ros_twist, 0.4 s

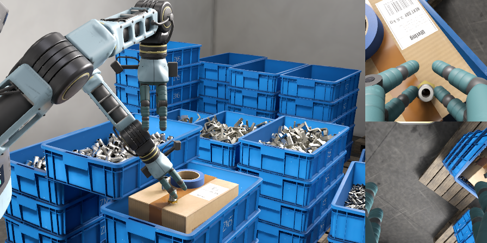R 438 86 969, 0 0 -100, 0 100 0, 112, tips 19 -66 131, 19 66 131, -19 66 131, -19 -66 131. L 522 385 662, 56 15 -82, 25 -97 -1, 14, tips 19 14 131, 19 -16 131, -19 -17 131, -19 17 131. Camera 390 -1002 1271, 10 96 -28, 99 -10 2

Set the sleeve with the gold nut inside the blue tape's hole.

right_twist: {linear: {x: 0.000, y: 0.000, z: 0.000}, angular: {x: 0.00, y: 0.00, z: 0.00}}
right_gripper: {position: 0.112}
right_thumb: {thumb_x: 0.000, thumb_y: 0.000, thumb_z: 0.000}
right_index: {index_x: 0.000, index_y: 0.000, index_z: 0.000}
right_middle: {middle_x: 0.000, middle_y: 0.000, middle_z: 0.000}
right_ring: {ring_x: 0.000, ring_y: 0.000, ring_z: 0.000}
left_twist: {linear: {x: 0.000, y: 0.000, z: 0.000}, angular: {x: 0.00, y: 0.00, z: 0.00}}
left_gripper: {position: 0.001}
left_thumb: {thumb_x: 0.000, thumb_y: -0.015, thumb_z: 0.000}
left_index: {index_x: 0.000, index_y: 0.013, index_z: 0.000}
left_middle: {middle_x: 0.000, middle_y: -0.013, middle_z: 0.000}
left_ring: {ring_x: 0.000, ring_y: 0.012, ring_z: 0.000}
